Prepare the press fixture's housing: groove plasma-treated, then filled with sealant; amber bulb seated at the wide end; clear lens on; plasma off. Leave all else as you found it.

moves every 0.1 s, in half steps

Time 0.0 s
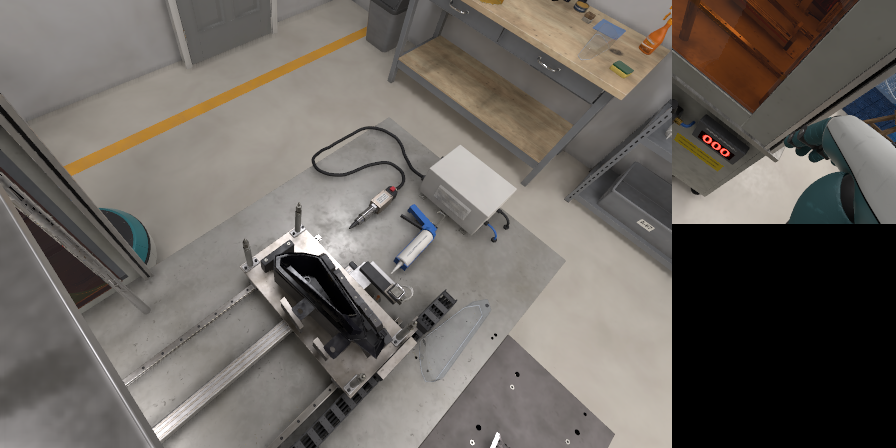C559 R266727342500600500573500432096t515488623i521606624m504606625r487607622l472604602e195733341

R502496504
R502492504
R500480504e490482501
R500464504e488466505
R500448504e487450507
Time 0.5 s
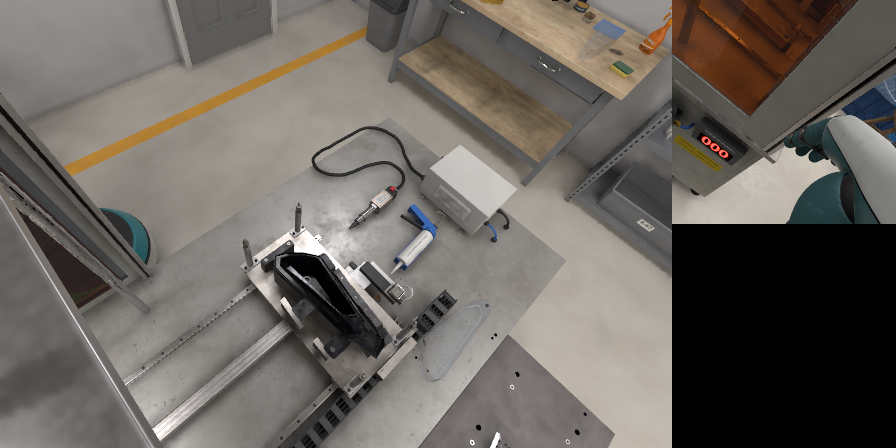C559 R266722342501600500573500432096t515488623i521606624m504606625r487607622l472604602e196731341

R502438504498500500500e495446506
R502434504e496444504
R502438502e494444503
R502444502e490446505
R502450502e489450507
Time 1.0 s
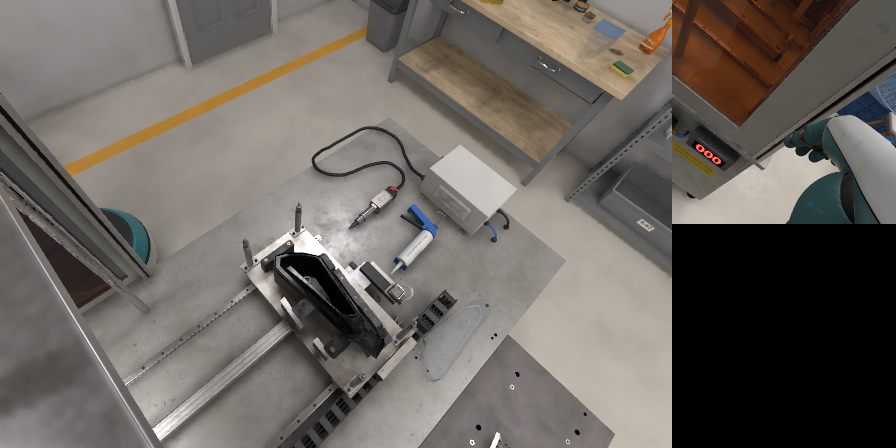C559 R266708342501600500573499432096t515488623i521606624m504606625r487607622l472604602e197718342

R502448502e491448505
R502448502e490448505
R502446502500500500500e492448503
R502452504e490450503
R504462504e486456505
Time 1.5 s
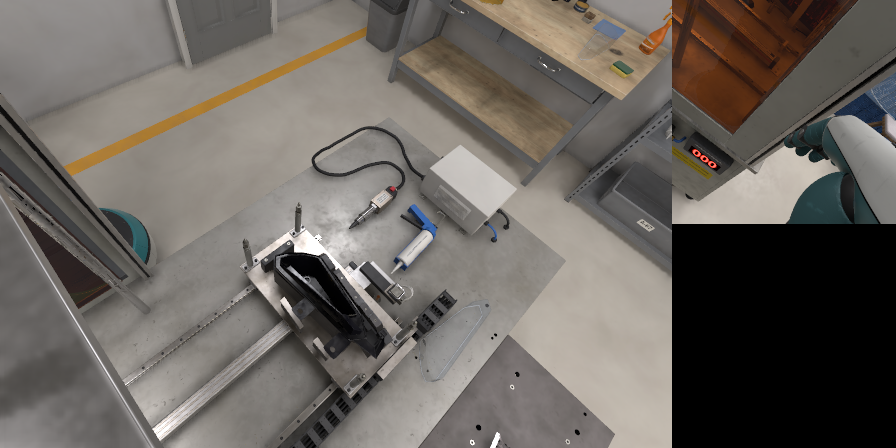C559 R266697342501600500573499432096t515488623i521606624m504606625r487607622l472604602e197707343

R502474502e481466506
R502488502e484480505
hold
hold
hold
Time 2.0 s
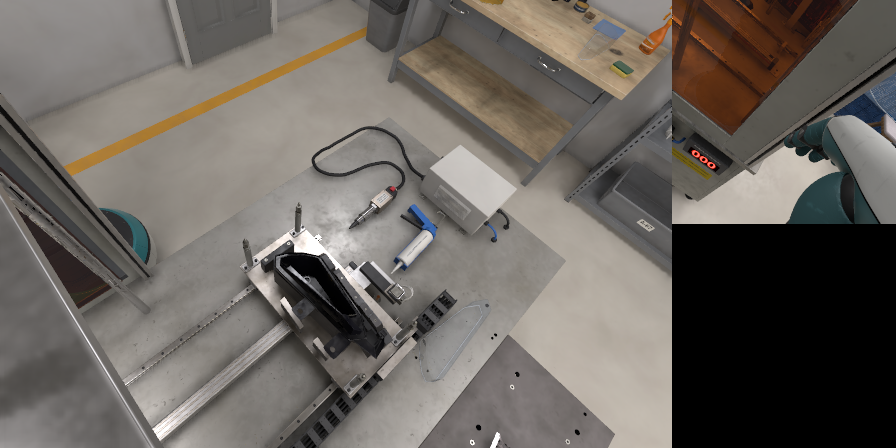C559 R266695342501600500573499432096t515488623i521606624m504606625r487607622l472604602e195703345

hold
hold
hold
R505496507502500498500
R509498509504502496500
R513498511507502493500
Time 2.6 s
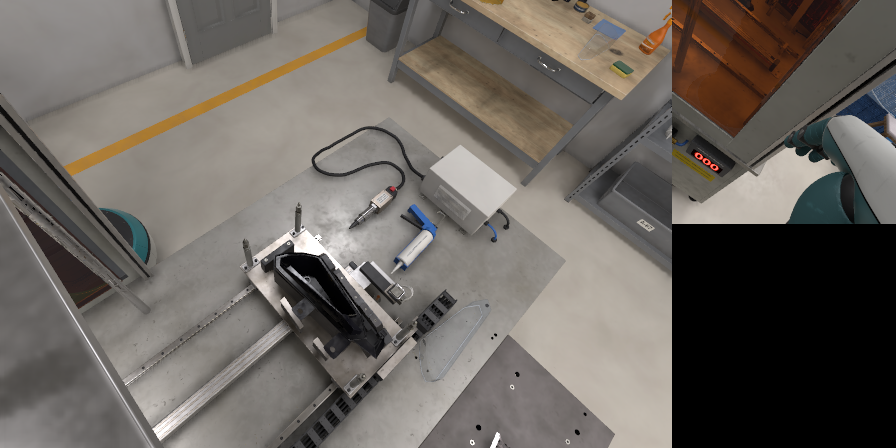C559 R267695343502600502573499431096t515488623i521606624m504606625r487607622l472604602e196703345

R515500513509504491500
R519500516511504487500
R522500520513506485500
R528500523518506484500
R530500527522508480500
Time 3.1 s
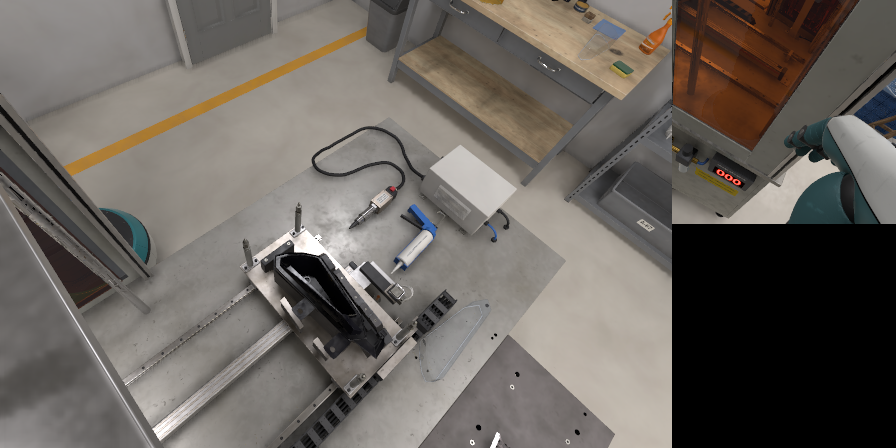C559 R272696347514598513570499429096t515488623i521606624m504606625r487607622l472604602e196706346

R534500529524510478500
R535498533528510476500
R537494535532512475500
R537494537537512473500
R539490540541514474500
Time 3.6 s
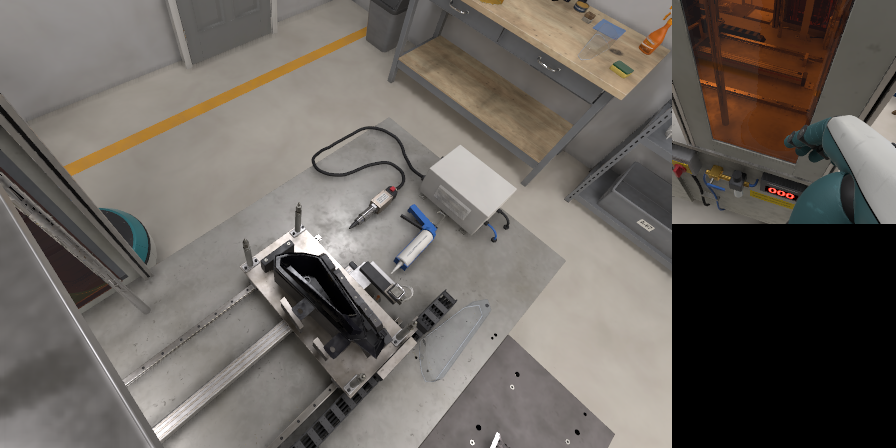C559 R281695356535587534563505423096t515488623i521606624m504606625r487607622l472604602e196710349

R538488544547514472500
R538482544551516470500
R538480544555518471500
R536474543561518471500
R534470543567518472500
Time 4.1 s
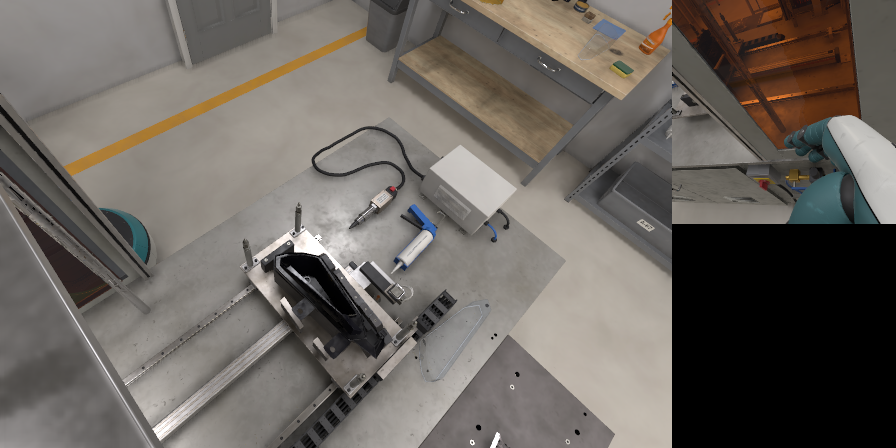C559 R290691365557559558556524421096t515488623i521606624m504606625r487607622l472604602e195716354

R531468537571518472500
R527464533577520475500
R524460528583520475500
R518458522586518478500
R515456513590516478500
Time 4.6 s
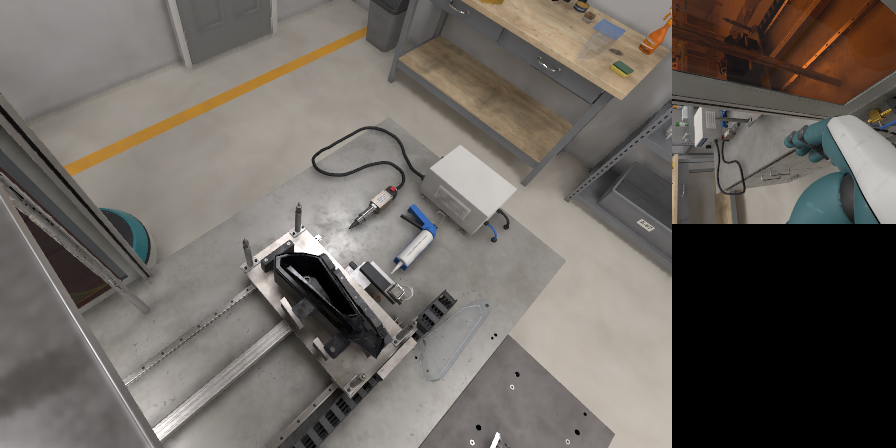C559 R297679373575496566554562443096t515488623i521606624m504606625r487607622l472604602e194722361

R512456503594516480500
R509458495598516481500
R503462484602514481500
R498468476606512481500
R493474467610510482500
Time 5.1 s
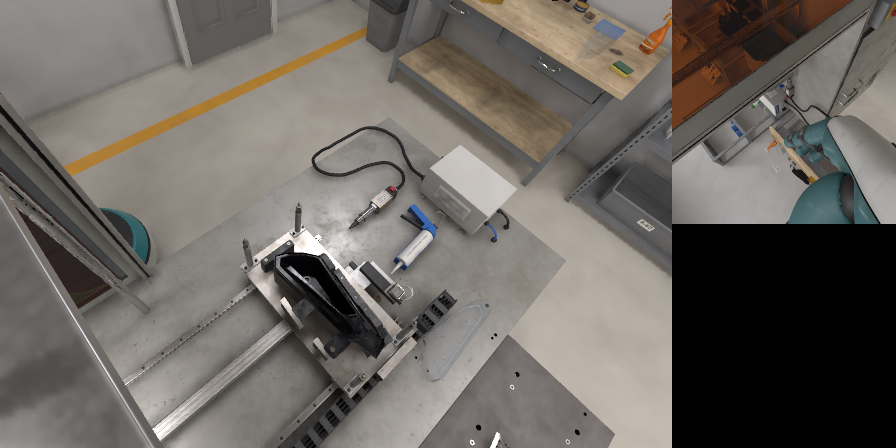C559 R298669369576445535560579492096t515488623i521606624m504606625r487607622l472604602e191729370

R490482459612508482500
R486490453612506482500
R485500446614504480500
R481510442616502478500
R477520440615502476500
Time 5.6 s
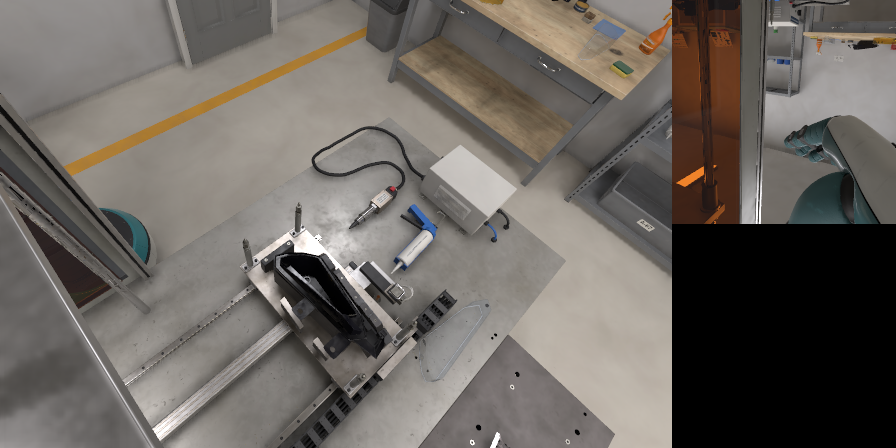C559 R293668352565434462573539557096t515488623i521606624m504606625r487607622l472604602e187734381

R473530439615502474500
R471540439613502470500
R469550439613502468500
R467558443610504466500
R463564446608504464500
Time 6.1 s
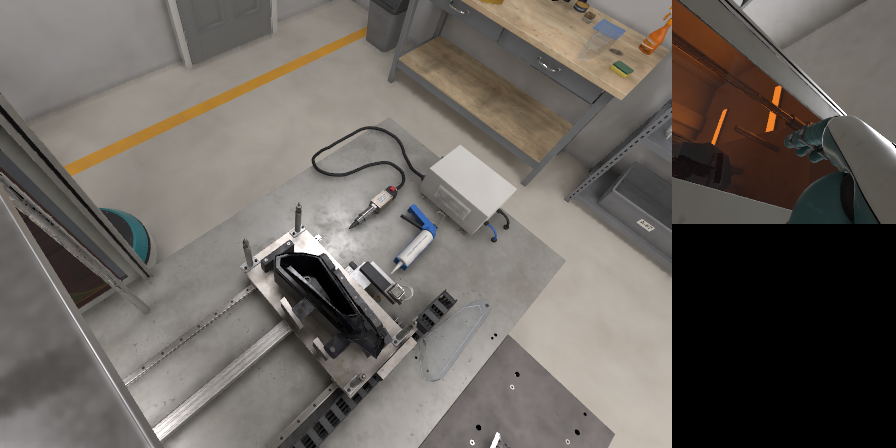C559 R285681336552479417573462556096t515488623i521606624m504606625r487607622l472604602e183737392

R460572450606506459500
R460576456600508459500
R457580462598512457500e483504553
R455584468594514456500e482500549
R452586474590518454500e482498547
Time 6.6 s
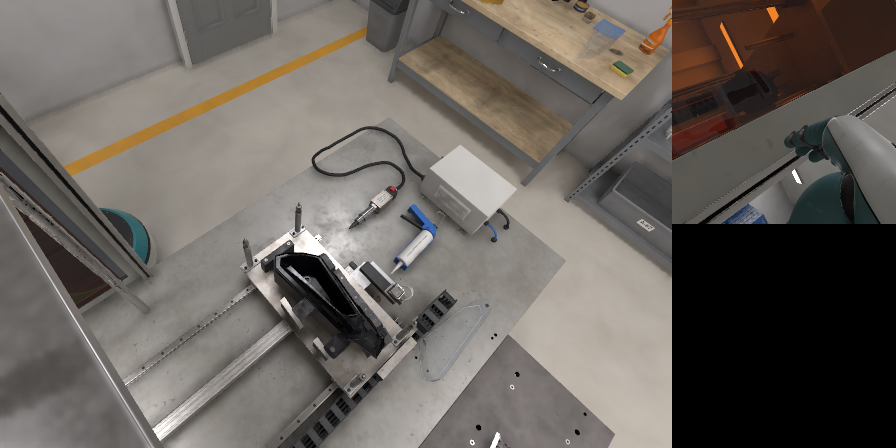C559 R274703326548532419551414497096t515488623i521606624m504606625r487607622l472604602e178738405

R450588477585522453500
R446582479581528453500
R441580483575534452500
R439580486570538454500
R437578490564542456500
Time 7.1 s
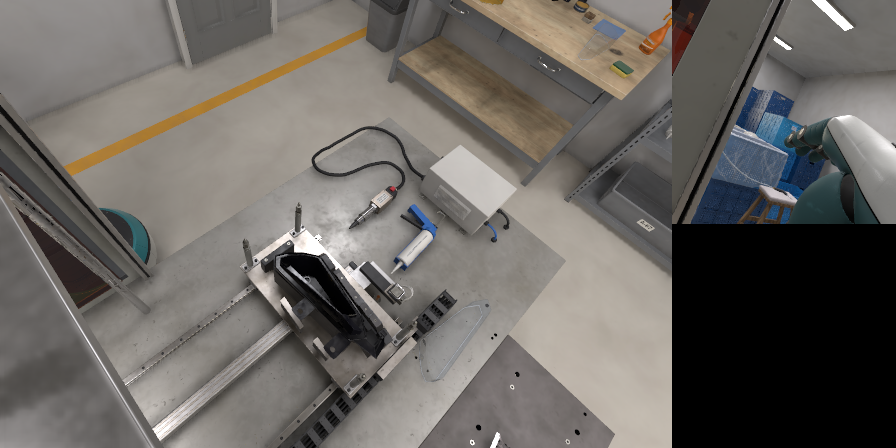C559 R261723322549558435513421440096t515488623i521606624m504606625r487607622l472604602e175738415

R434576494560544457500
R434572500554544461500
R435570506549544464500
R439564513545544468500
R444560517541544472500
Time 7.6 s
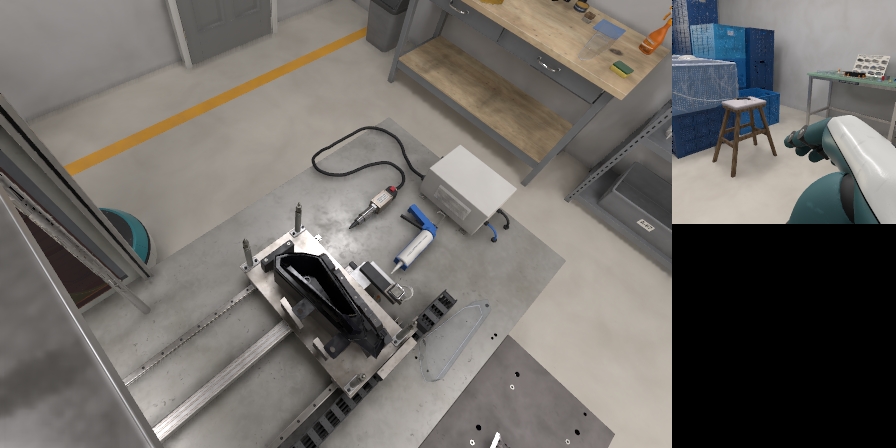C559 R245741323549568446466459416096t515488623i521606624m504606625r487607622l472604602e173736423

R448556519534542475500
R450552522532540479500
R452546522528536482500
R458542522524534484500
R462538523521532486500
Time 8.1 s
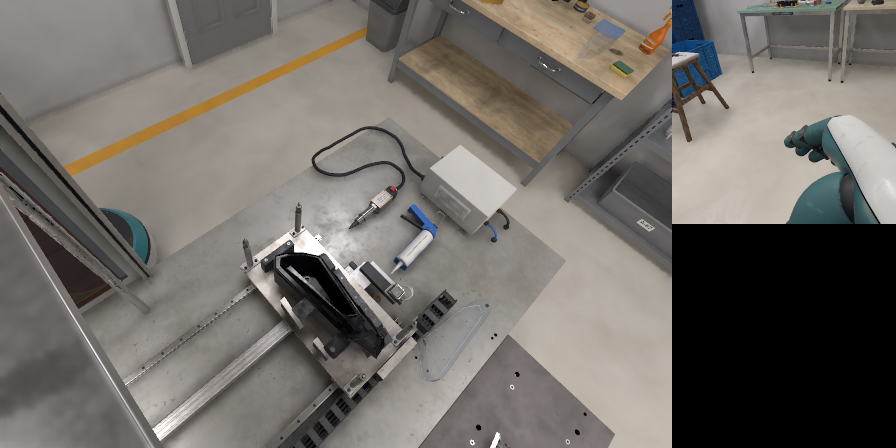C559 R231755328545573449433491427096t515488623i521606624m504606625r487607622l472604602e172735429

R468532523519528488500
R472526522515524491500
R476522518513520493500
R483518515510518495500
R487510511508514497500
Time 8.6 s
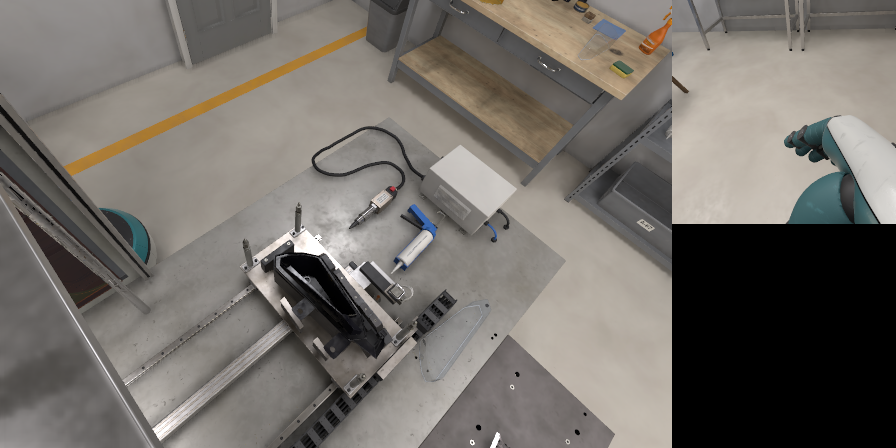C559 R224761333542576450420504440096t515488623i521606624m504606625r487607622l472604602e172734432

R493506507
R498502504502504500500
hold
hold
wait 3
R506496501
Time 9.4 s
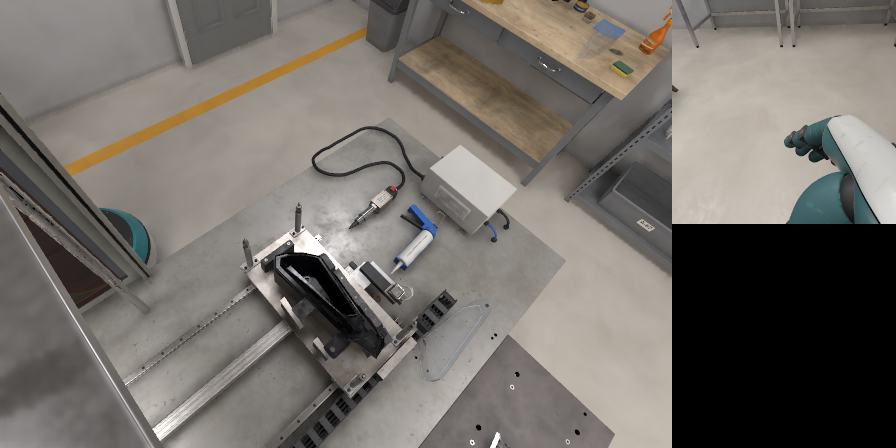C559 R223762334540576450418505442096t515488623i521606624m504606625r487607622l472604602e172735432

hold
hold
hold
R495500490497504510500t500505501i500495501m500494500r500494500l500496502
R486504479496508520500t500512501i500488501m500488500r500488500l500491505
R480508472496510526500t500512501i500486501m500488500r500488500
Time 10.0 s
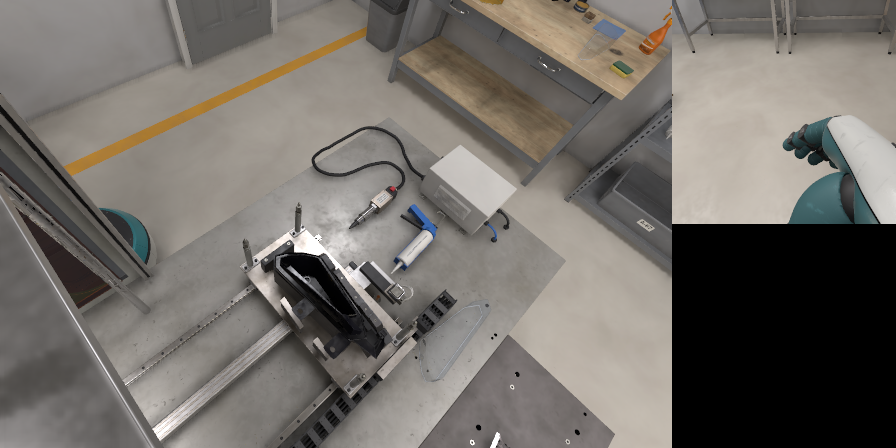C559 R222762333537577448417501444096t515491624i521602625m504603625r488603622l472602604e174736431

R482508474496510526500t500513500i500489500m500488500r500488500l501494503
R489504483496508518500t500512500i500489500m500488500r500488500l501491503
Rt500512500i500489500m500488500r500488500l501490502
Rt500512500i500489500m500488500r500488500l500488501
Rt500511500i500489500m500488500r500489500l500488500
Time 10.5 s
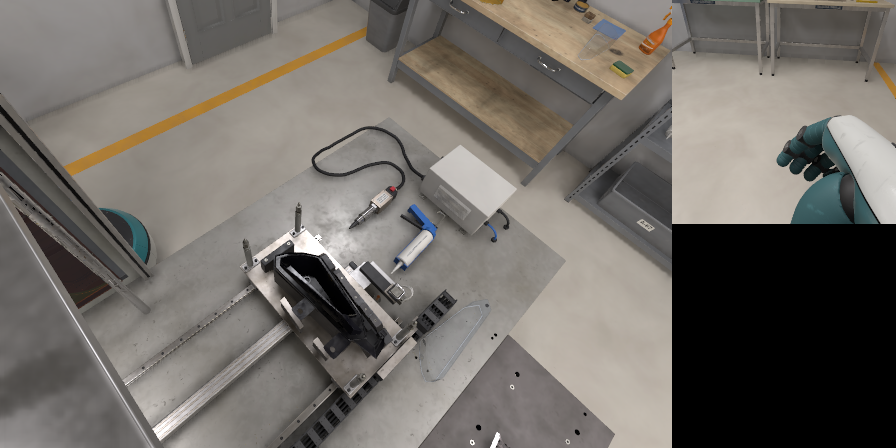C559 R219764328522580444415488449052t515513624i521580626m504581625r488581622l473584609e176737427

Rt500502500i500498500m500499500r500494500l500493500
Rt500499500i500497500m500498500l500498500
Rt500503500i500497500m500497500r500498500l500497500 B501502500
Rt500504500 B503506501
Rt500502500m500499500 B505512501
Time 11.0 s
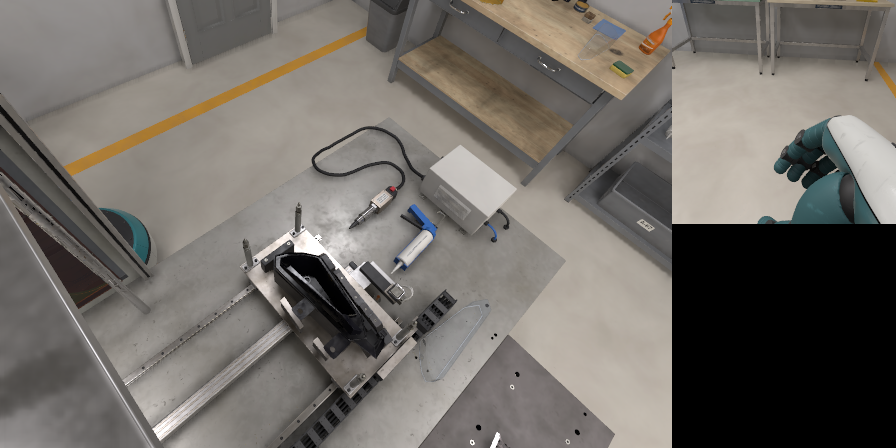C559 R219764328523580445415488449039t515519625i521572626m504573625r488573622l473575609e177737427

Rt501513498i500493499m500496499 B507518502
Rt500501500i500500499m500499500 B509523502
Ri500502500 B512529503
B514534503
Rt500498500m500501500 B516539503
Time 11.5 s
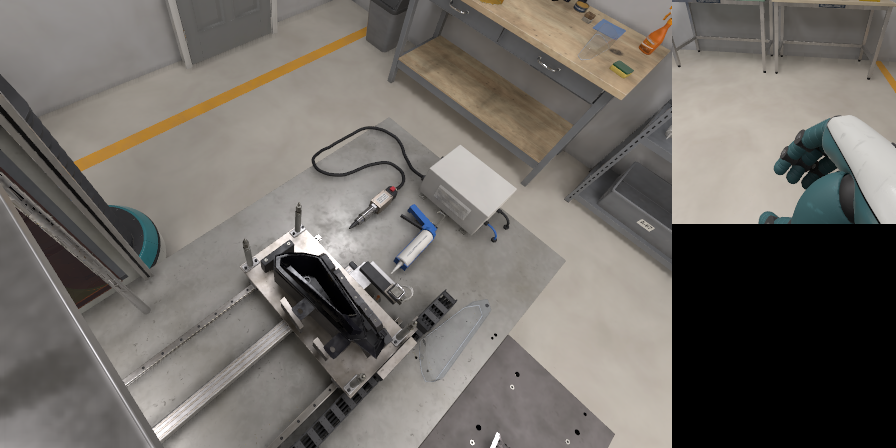C559 R231764333523580445415488448035t515522624i521572625m504572625r488573622l473575609e190737433

B518543504
B520548504
B521552505
B523556505
B524559506
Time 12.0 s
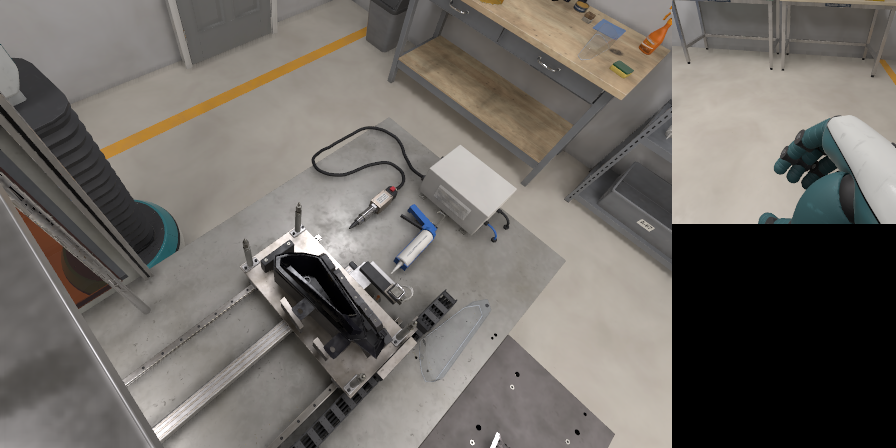C559 R256764344524580445416488447036t515521624i521572625m504572625r488573622l473575609e215737443

B526564506
B526565506
B528568506
B528569506
B529571506
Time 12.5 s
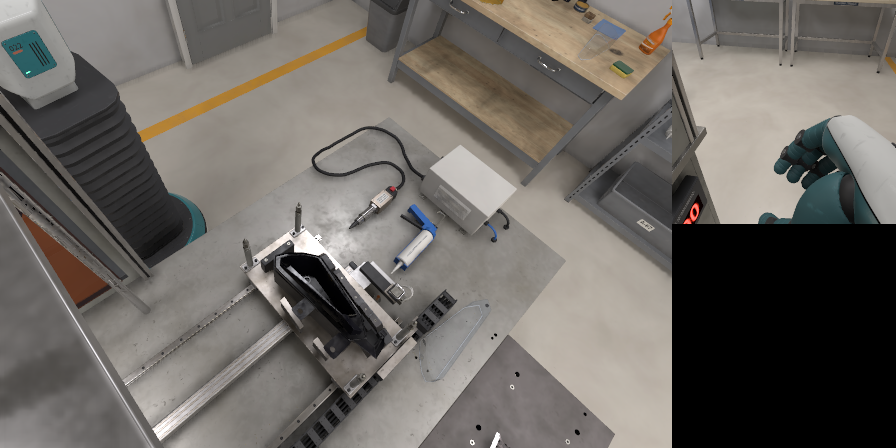C559 R294764362525580446417488445036t515521624i521572625m504572625r488573622l473575609e248737458

B529572506
B530573507
B530573507
B530573507
B529571506
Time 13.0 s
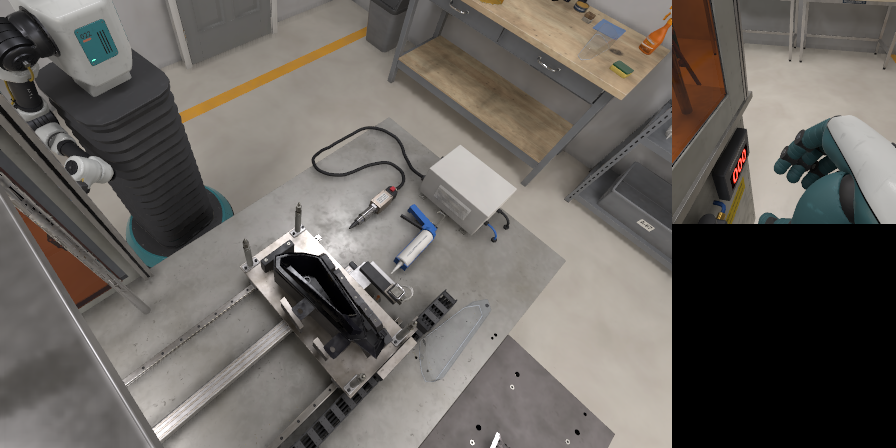C559 R333764380526580446419488443036t515521624i521572625m504572625r488573622l473575609e284737476

B529570506
B528569506
B527568507
B526565506
B526562506
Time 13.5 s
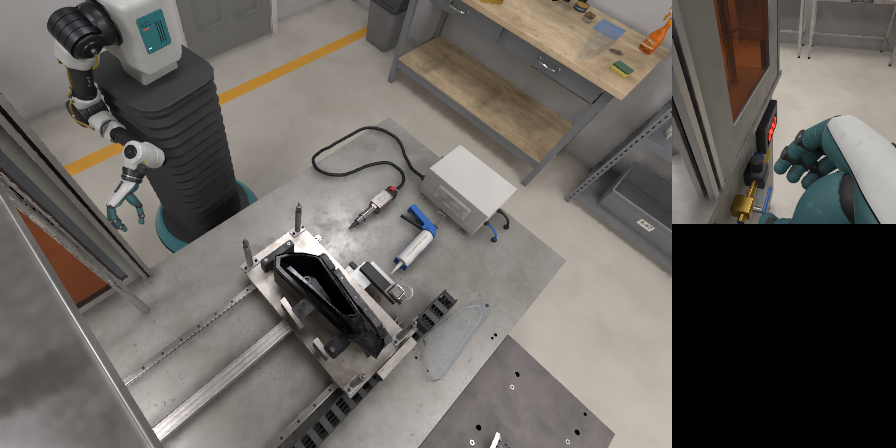C559 R369764398527580447420488441036t515521624i521572625m504572625r488573622l473575609e317737493

B524559505
B522555505
B521552505
B520547504
B518543504
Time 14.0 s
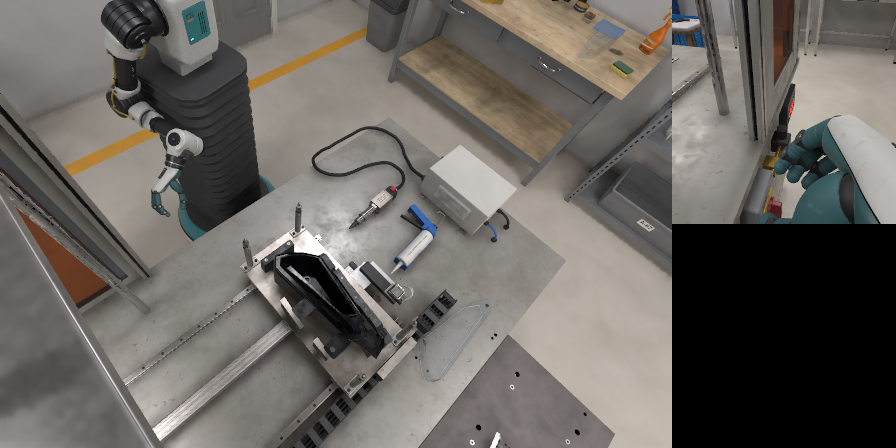C559 R397764413528580447421488440036t515521624i521572625m504572625r488573622l473575609e344737507

B515538503
B513533503
B511527503
B510522502
B507517501
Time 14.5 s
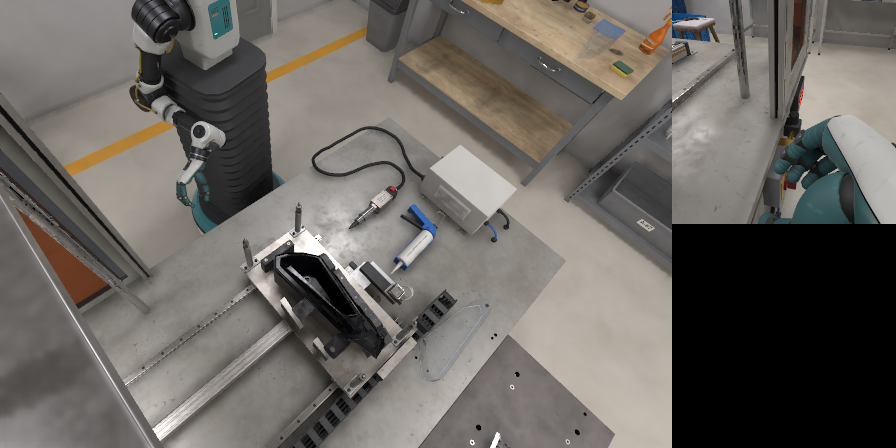C559 R412764422529580448422488439036t515521624i521572625m504572625r488573622l473575609e359737515

B505511501
B502506501
B501503501
B502506501
B505511501
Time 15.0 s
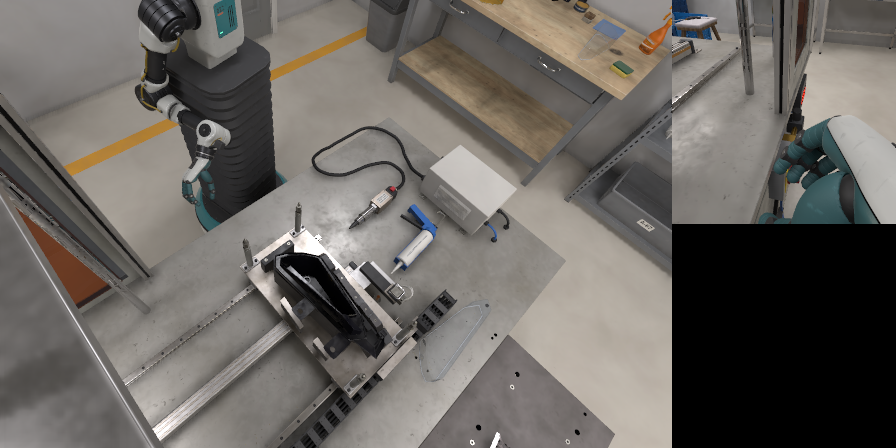C559 R416764424529580448422489439036t515521624i521572625m504572625r488573622l473575609e362737517

B507517501
B510522502
B512528503
B514533504
B516538504
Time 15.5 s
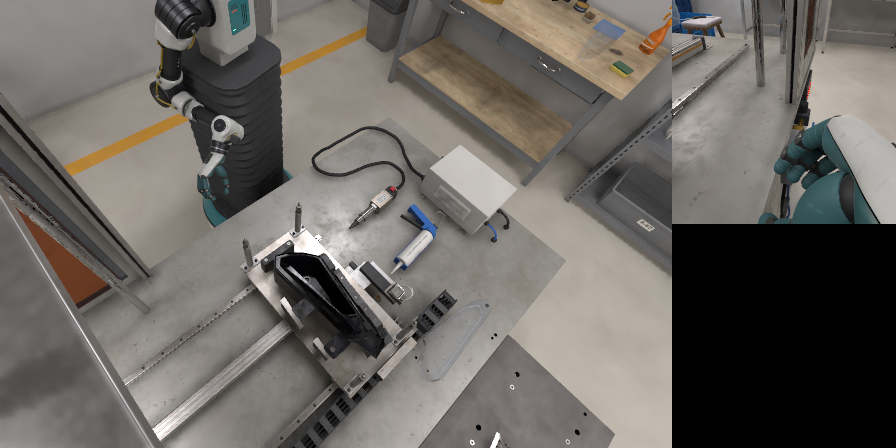C559 R429764431530580448422488438036t515521624i521572625m504572625r488573622l473575609e375737524

B518542505
B520548505
B521551506
B523556506
B524558506
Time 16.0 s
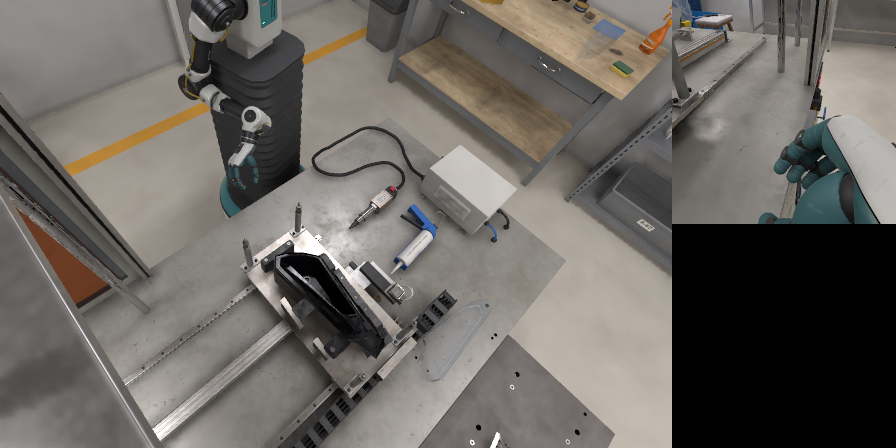C559 R454764446531580449424488436036t515521624i521572625m504572625r488573622l473575609e398737537

B526562507
B527565507
B528567507
B529569507
B530571508
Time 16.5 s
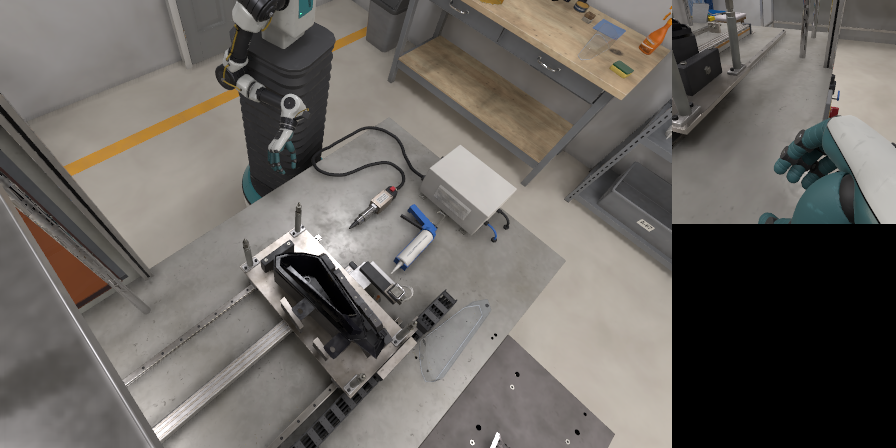C559 R487764466532580449425488435036t515521624i521572625m504572625r488573622l473575609e429737556

B530572508
B530573508
B530573508
B530573508
B530572508
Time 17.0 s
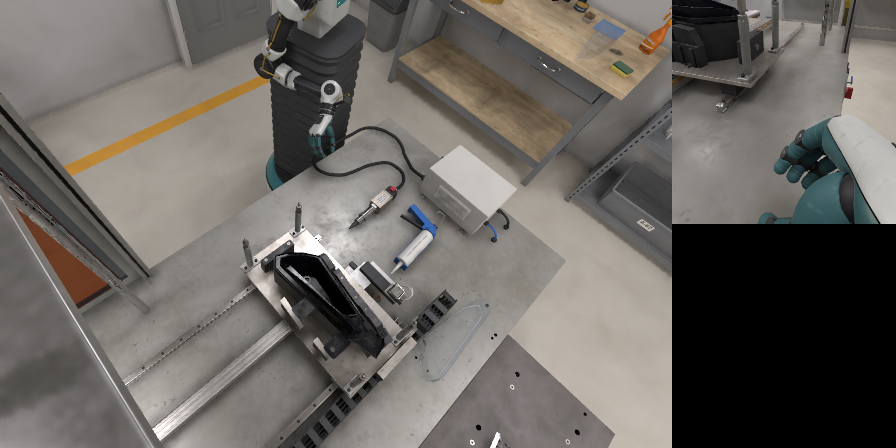C559 R524764489533580450427488432036t515521624i521572625m504572625r488573622l473575609e463737577

B529570508
B530570508
B529568507
B527565507
B526564507
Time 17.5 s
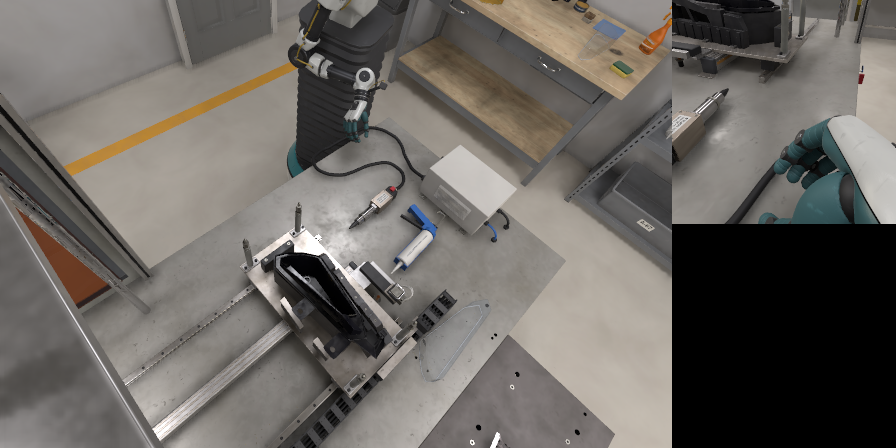C559 R555764509534580451429488431036t515521624i521572625m504572625r488573622l473575609e494737598

B525560507
B523556506
B522552506
B520548505
B518543504
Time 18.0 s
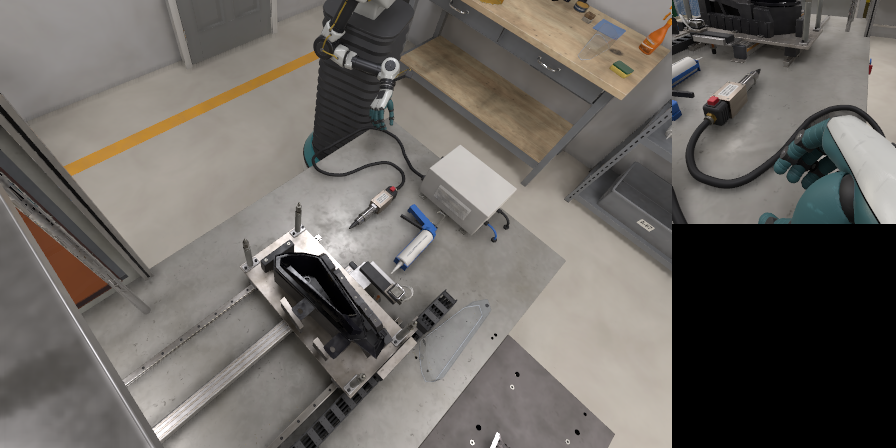C559 R582764529536580452430488429036t515521624i521572625m504572625r488573622l473575609e519737615

B516538504
B514533504
B512529503
B510523503
B508518502
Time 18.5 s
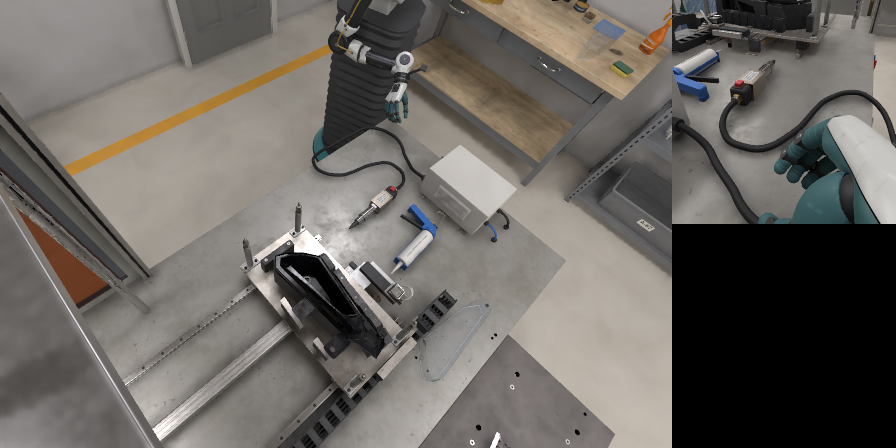C559 R599764541536580452431488428036t515521624i521572625m504572625r488573622l473575609e533737626

B505512501
B503507500
hold
hold
hold
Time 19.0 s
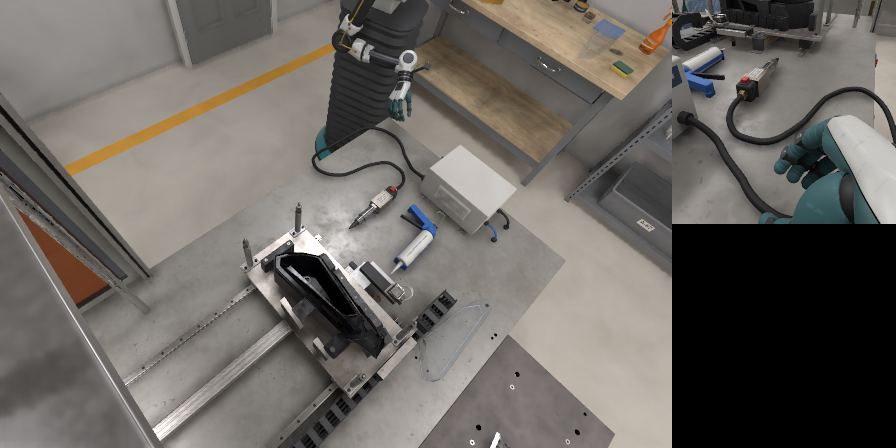C559 R603764544536580452432488428036t515521624i521572625m504572625r488573622l473575609e536737628

hold
hold
hold
hold
hold
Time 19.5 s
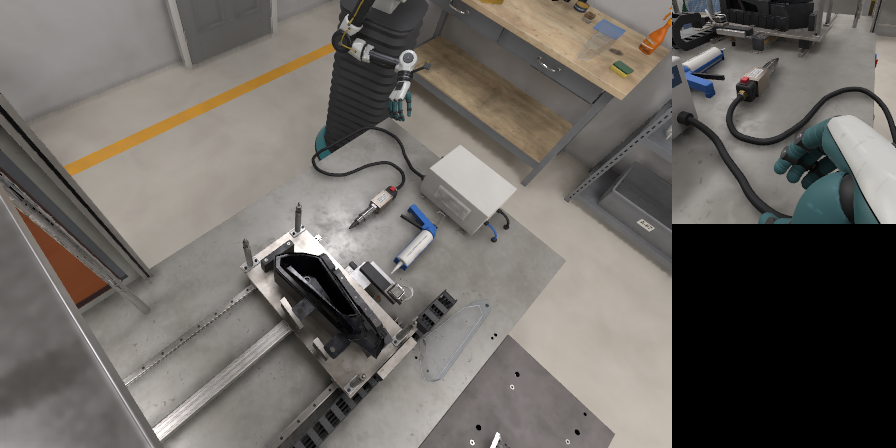C559 R603764545536580452432488428036t515521624i521572625m504572625r488573622l473575609e536737629

hold
R515482467493502489500
R530468434488504477500
R538456409483506468500
R538458409485506469500
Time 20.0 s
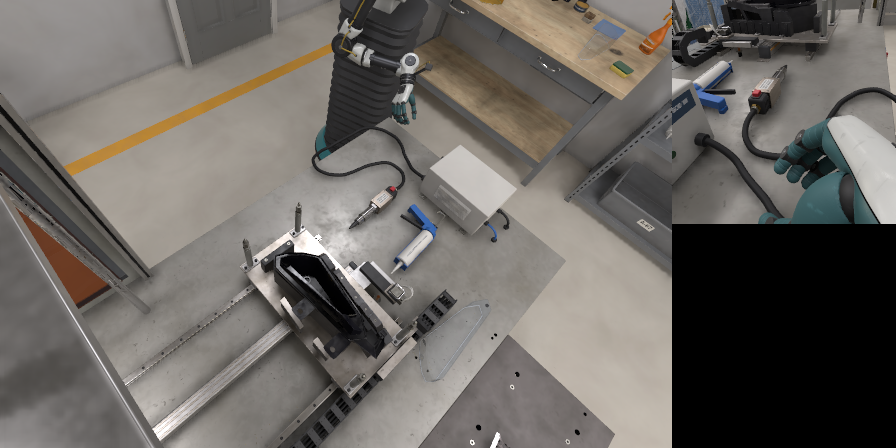C559 R607759534545572447429492430036t515521624i521572625m504572625r488573622l473575609e536737617

R536454409485506469500
R534456417485506471500
R523468446490504479500
hold
R504494498
